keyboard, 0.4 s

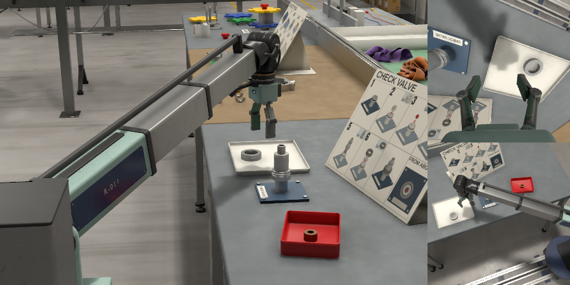R 118 554 1816, 0 100 0, -41 0 91, 72. Base. Camera 673, -1 31 95, 100 2 0

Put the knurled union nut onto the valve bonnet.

> a17 f34 w71 q11
